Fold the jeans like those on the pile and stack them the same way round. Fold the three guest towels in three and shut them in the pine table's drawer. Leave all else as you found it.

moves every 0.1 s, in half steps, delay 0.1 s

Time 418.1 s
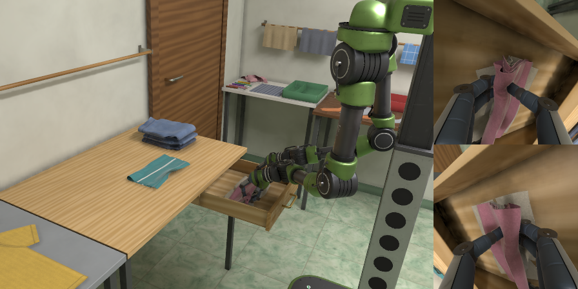C524 R560722652459589521569545443003t500492641i512512645m488512645e671645613 L539722611459589521413455522004t500508641i512487645m488486645e598647519

R520520492 L519520488
R514514493 L513516491501500502500
hold
hold
hold
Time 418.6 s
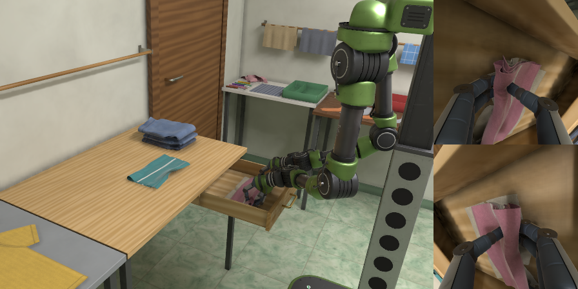C524 R563725650457588522568547443003t500492641i512512645m488512645e673644613 L542725610458588522414453522004t500508641i512487645m488486645e598647518

R503500501
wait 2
R503498501499502498500t500518491 L500498496497500499500
R504496500498502496500t500511495i500488495m500487494 L501498493496498497500t500489495i500513495m500513495
R505496502496502493500t500497501i500500499m500499499 L503496492495498494500t500503501i500501499m500502499
R507496501494502489500t500489504i500507502m500506501 L504498491494498489500t500512504i500494501m500495501
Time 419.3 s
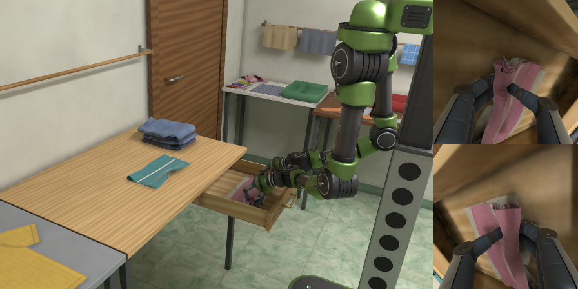C524 R563725650458588521568546443003t500492641i512512645m488512645e673644613 L542725610458588521414454522004t500508641i512487646m488486646e598647518

R509496500493502486500t500483504i500512502m500511501 L506498490492500484500t500517504i500489501m500490501
R512494496491500482500i500509501m500509501 L509498491491500482500t500513503i500492501m500493501
R513496495490500480500t500489501i500509500m500509500 L512496492490500480500t500510501i500492500m500492500
R514496493489500479500t500496500i500504500m500504500 L516496492489500479500t500504500i500496500m500496500
R515498490488500477500t500498500i500504500m500503500 L518496491488500477500i500497500m500497500
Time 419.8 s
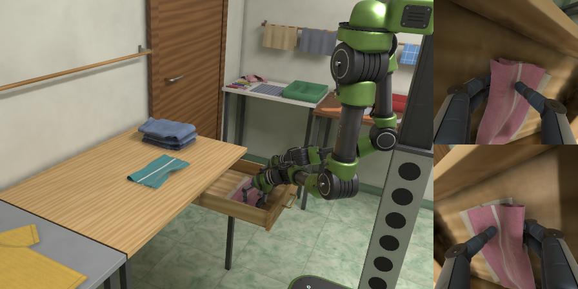C524 R565725650467593517571536440031t500475645i512522646m488523647e673644613 L543725608467593516410464524030t500525646i512477647m488477647e599647517

R517498489487498475500 L518496491487500475500t500501500
R520498487486498473500i500501500 L520496490489500474500m500499500
R520496487486498473500 L520496490489500474500
R520496487486500473500 L521496489487500475500
R520494487487500475500 L520496490487500475500
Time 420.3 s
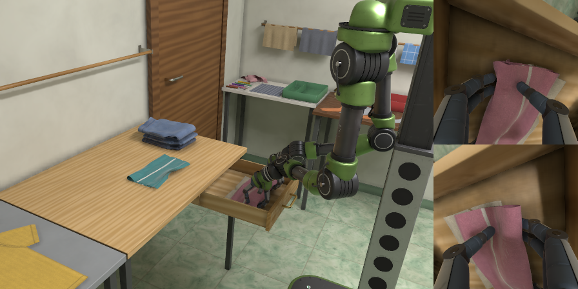C524 R569725648483598509576519438035t500473645i512526646m488526646e671645613 L547725606483598508405481526036t500527646i512475647m488474647e599647518

R517494489487500475500 L518494491487500475500
R516490492488500477500 L516490492488500477500
R512486494490500480500 L512486494489500479500
R511480494492500484500 L511480494491500482500
R508470494494500489500 L509472495
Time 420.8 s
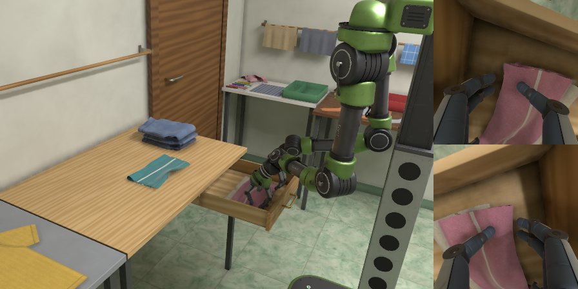C524 R572724646500600501578501437035t500473645i512526646m488526646e667645613 L551724604499600500404499527036t500527646i512475647m488474647e598647521

R504460495t500499500i500501500m500501500 L507460496t500501500i500498500m500499500
R504448498500500500500 L504448498500500500500
R502438499502500504500t500497500i500502500m500503500 L502438499502500504500t500502500i500497500m500497500
R498430501503500505500i500502500 L498430501504500507500m500498500
R495424503504500507500t500497500i500503500m500503500 L494424501505500509500t500503500i500497500m500497500
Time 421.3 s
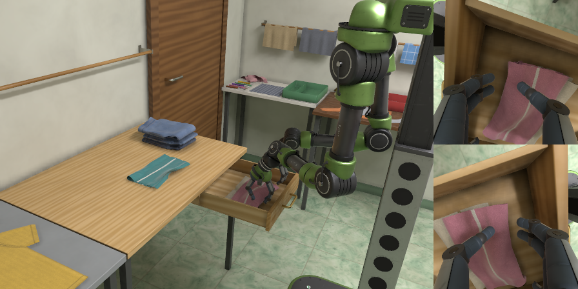C524 R573716646503600499578497437038t500472646i512527647m488527647e667645613 L552716604503600498404504527038t500528646i512473647m488473647e598647520

R489424506505500509500 L488424504506500511500i500498500
R488426506506500511500t500498500i500503500m500502500 L485426506506500511500t500503500i500498500m500497500
R486436507506500511500m500502500 L485438506505500509500m500498500
R488450506505500509500 L488450506504500507500t500501500
R491468505 L491468505503500505500
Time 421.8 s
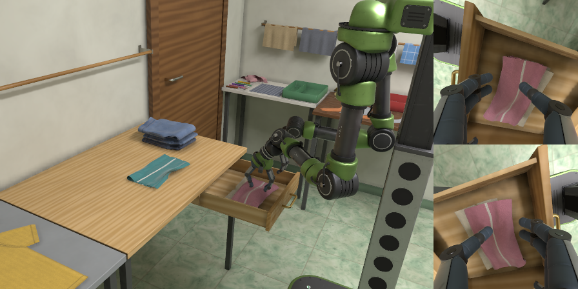C524 R571701647497600502578503437044t500469646i512531647m488530647e670645613 L549701605497600501404497527045t500532646i512470647m488469647e599647518

hold
hold
hold
hold
R495490498 L495490498
R487480497501500502500 L487480497501500502500
